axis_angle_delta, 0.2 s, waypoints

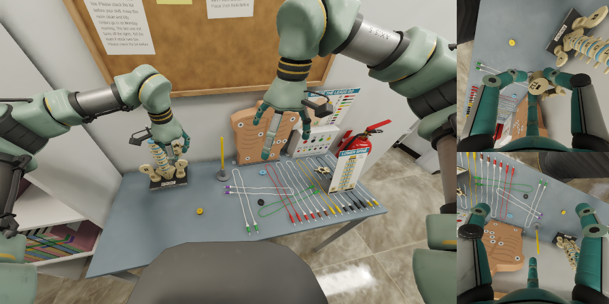R 432 -133 1220, 0 0 -100, 0 100 0, 142, tips 0 -82 147, 71 41 147, -71 41 147. L 494 177 1096, 7 1 -100, 33 94 3, 36, tips 0 28 147, 16 -10 143, -26 -16 147. Base. Camera 109 -1 1471, 72 -1 -69, -2 -100 0

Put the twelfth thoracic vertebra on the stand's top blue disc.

right position: 0.0 -0.1 0.0; thumb: 0.0 0.0 0.0
left position: 7.3 8.7 8.7; rotation: -0.07 0.98 0.19 4.0; gripper: 2.2; thumb: 0.0 -0.8 -0.2; index: 0.1 -0.1 0.0; middle: 0.7 1.0 -0.3
base: 0.0 0.0 0.1
